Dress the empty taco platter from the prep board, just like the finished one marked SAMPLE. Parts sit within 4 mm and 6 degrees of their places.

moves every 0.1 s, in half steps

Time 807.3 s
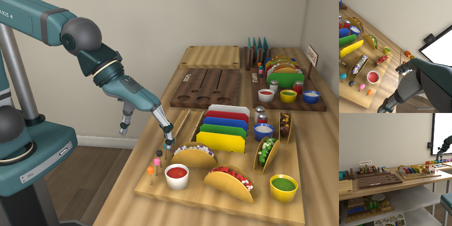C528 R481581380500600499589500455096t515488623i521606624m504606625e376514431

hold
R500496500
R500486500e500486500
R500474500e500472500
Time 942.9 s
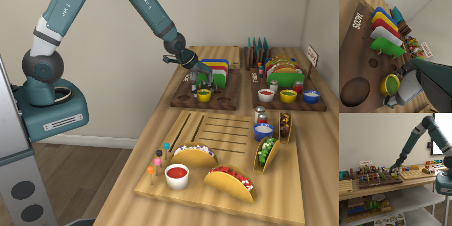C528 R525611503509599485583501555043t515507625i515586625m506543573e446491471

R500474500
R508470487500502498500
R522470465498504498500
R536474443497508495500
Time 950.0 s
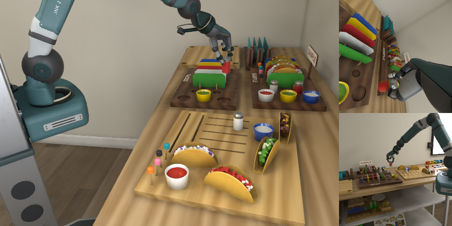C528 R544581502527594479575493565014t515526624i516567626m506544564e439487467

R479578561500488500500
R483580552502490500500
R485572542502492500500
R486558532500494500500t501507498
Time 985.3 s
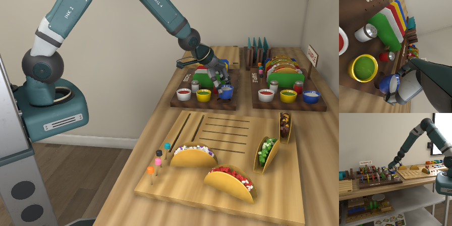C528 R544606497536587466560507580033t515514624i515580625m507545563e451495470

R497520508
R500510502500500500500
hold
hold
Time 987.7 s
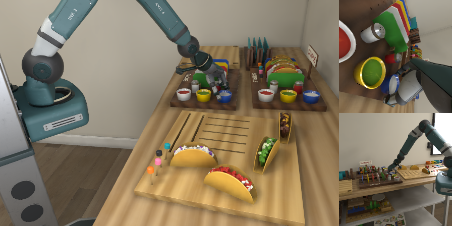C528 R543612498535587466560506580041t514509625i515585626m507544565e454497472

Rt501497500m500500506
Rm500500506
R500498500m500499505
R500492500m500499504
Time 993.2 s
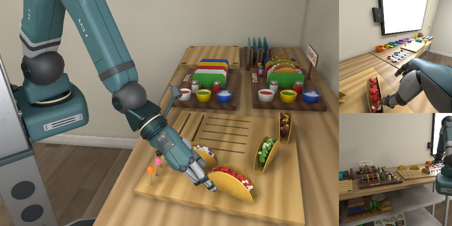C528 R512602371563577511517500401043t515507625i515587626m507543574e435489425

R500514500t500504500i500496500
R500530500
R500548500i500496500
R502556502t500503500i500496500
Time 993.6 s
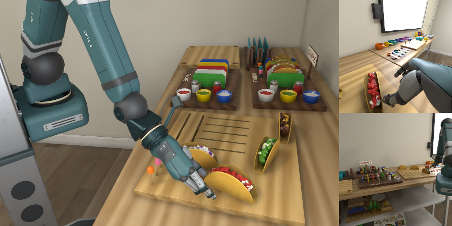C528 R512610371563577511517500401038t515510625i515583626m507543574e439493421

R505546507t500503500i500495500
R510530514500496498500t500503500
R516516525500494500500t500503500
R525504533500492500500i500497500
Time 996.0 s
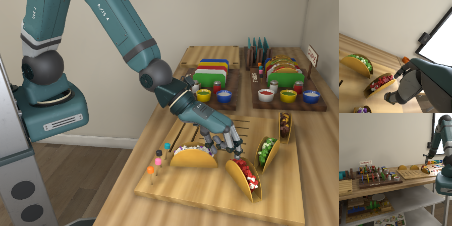C528 R525598386527596499574479436030t515515624i515578625m507543575e437488432

R514498500479476515500
R514500500477476514500
R514500500477474514500
R514500500479474515500
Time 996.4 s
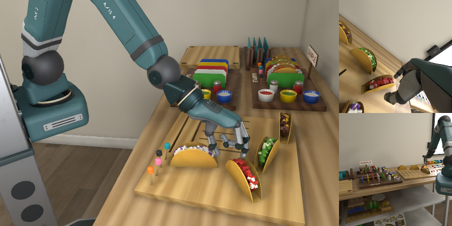C528 R527598385518598488586479453030t515515624i515578625m507543575e439489432

R514500502480474513500
R514500502478474512500
R514500500478474512500
R514500500479474515500
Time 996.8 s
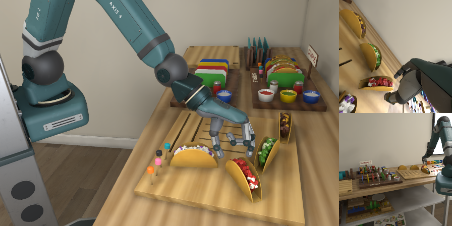C528 R530598385511596473596483477030t515515624i515578625m507543575e441490432

R514500500479474515500
R512500502478474512500
R512500502478474512500
R514502502480474513500
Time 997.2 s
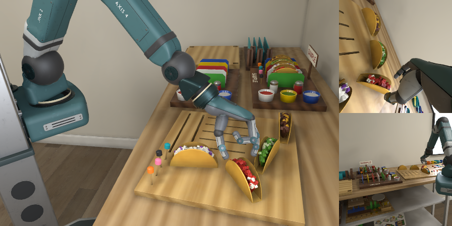C528 R533598384508591460599490496030t515515624i515578625m507543575e443491432

R512502502480476513500
R510502500480478511500
R508500499485484507500
R506500501491490505500
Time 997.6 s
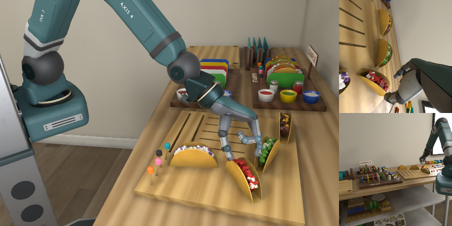C528 R535598384508585448599499514030t515515624i515578625m507543575e445492432

R502500502495494503500
hold
R500500500
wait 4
R502500500
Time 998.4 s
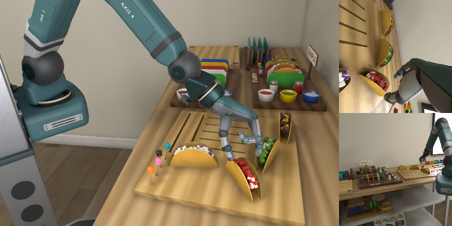C528 R535598384508585447599500516030t515515624i515578625m507543575e445492432

hold
hold
hold
R511498494504502501500
R527498486506506501500
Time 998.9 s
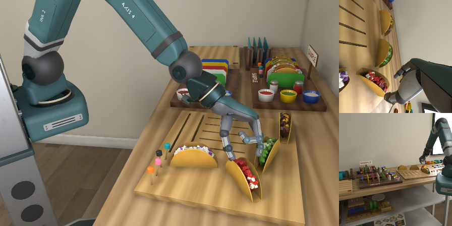C528 R536598384508585448599500516030t515515624i515578625m507543575e445493432

R545500475510510500500
R560500468514514500500
R567504465516514501500
R565508466514514500500
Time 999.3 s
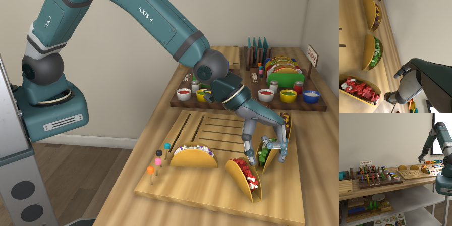C528 R547598378503589455600500507030t515515624i515578625m507543575e453500428

R545514477510510500500
R522518490
R507510495
R502504500500500500500
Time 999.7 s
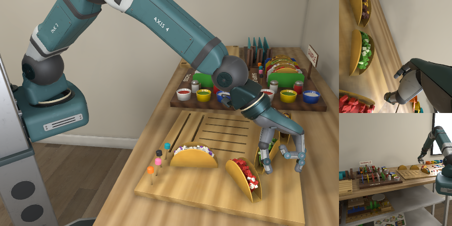C528 R555601374500592461600500501030t515515624i515578625m507543575e458506425

hold
hold
R498514500498498500500
R498530502496496499500
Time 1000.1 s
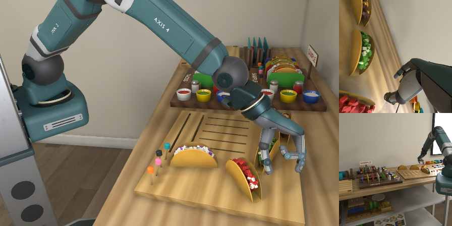C528 R555603374500592460600500502030t515515624i515578625m507543575e459507425

R500548502494494499500
R498558502
R490546498
R481528495500502500500
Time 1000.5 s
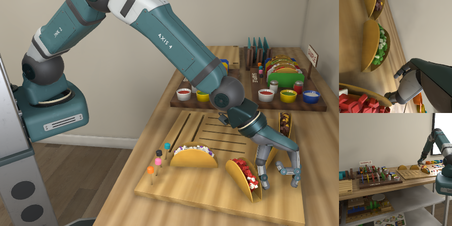C528 R554613374501591458600500504030t515515624i515578625m507543575e462511423

R475510490
R480502488500502500500
R503500494
R526496502500498500500
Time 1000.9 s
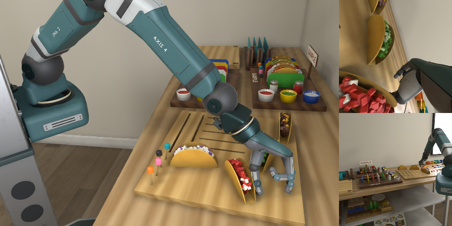C528 R551615372501591458600500503030t515515624i515578625m507543575e461511422

R524474504498496500500
R508450503496494499500
R495428505494494499500
R484422509492492499500
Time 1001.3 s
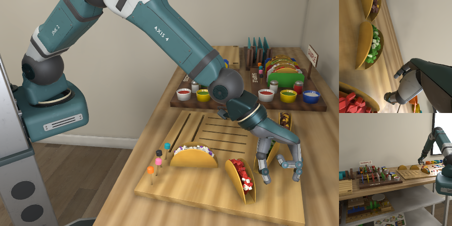C528 R554607373503590456600500506030t515515624i515578625m507543575e459507424

R455448523490492498500
R429478534490492498500
R424494538490492500500
R433500533492492501500
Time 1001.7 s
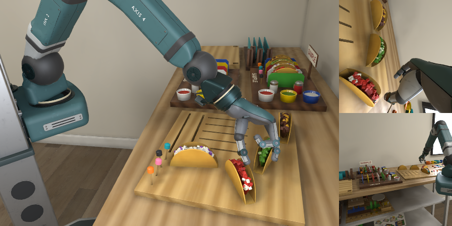C528 R541597379507586449599499513030t515515624i515578625m507543575e448495430

R449502524494494501500
R467502515
R483502507
R496500501500500500500
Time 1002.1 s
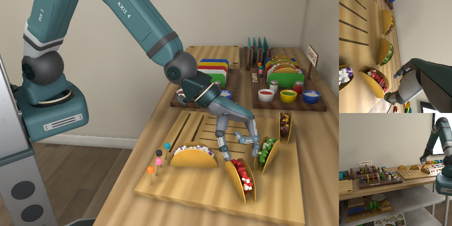C528 R533598383509584446599500516030t515515624i515578625m507543575e443491432

hold
hold
R500510498498498500500
R499520496494496499500
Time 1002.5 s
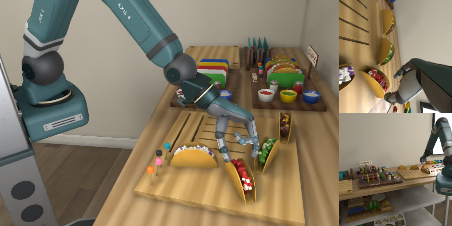C528 R533598383509583446599500516030t515515624i515578625m507543575e444491432

R499526496
R500526498
R500520500
R500514500
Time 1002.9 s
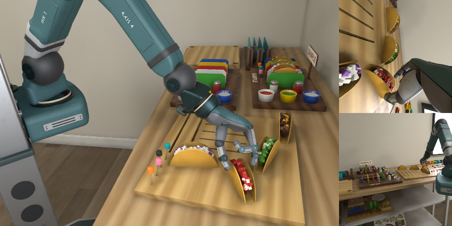C528 R533604382510582444598500518030t515515624i515578625m507543575e447494431

R500508500
hold
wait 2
Rt500506500i500495500
hold
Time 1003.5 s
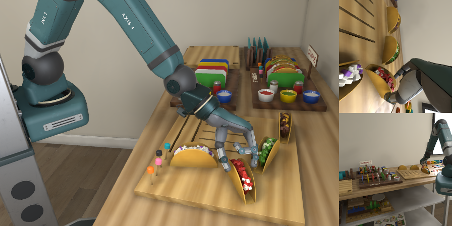C528 R533605382510582444598500518030t515516624i515578625m507543575e447494430

Ri500495500
Rt500504500i500495500
Rt500504500i500495500
Rt500504500i500495500
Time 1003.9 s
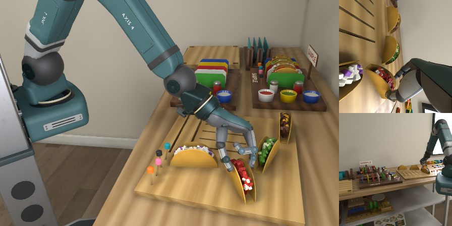C528 R533605382510582444598500518021t515522625i515571625m507543575e447494430

Rt500501500i500499500
Rt500504499i500496499m500500498
R500500500498498500500m500500497
R500500502494494499500t500505499i500495499m500500497
R498502502488492498500m500500497
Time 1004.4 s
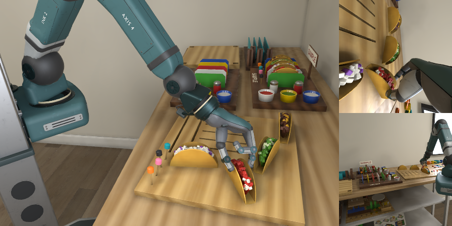C528 R533605383511581443598500519018t515523624i515569625m507543572e447494430

R498502502485490495500m500500497
R497502504483488495500
R497502504483488495500
R498502502485490495500
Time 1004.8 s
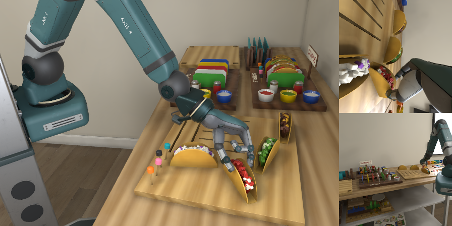C528 R533605383519573434596500527018t515523624i515569625m507543569e448494431

R500500502487492496500
R500498502492494499500
R500494500496498499500
R500486500
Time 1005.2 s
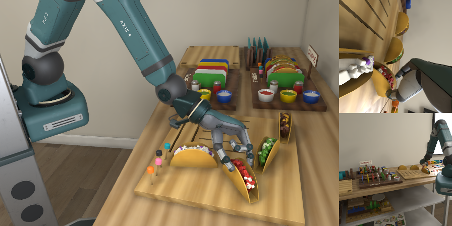C528 R533604383523568430595500531018t515523624i515569625m507543569e448495431

R500478500
R500472500
R500466500
R500468500
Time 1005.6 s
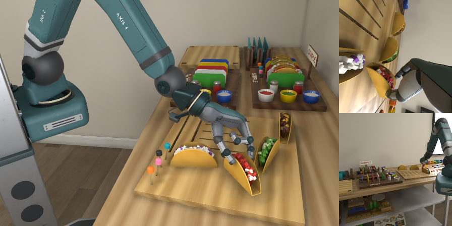C528 R533599383523568430595500531018t515523624i515569625m507543569e444492432

R500476500
R500484500
hold
hold
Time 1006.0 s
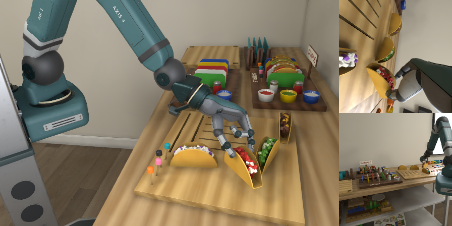C528 R533595383523568430595500531018t515523624i515569625m507543569e442490434

hold
R500494514500498500500
R499484530500496500500
R499472555502492500500
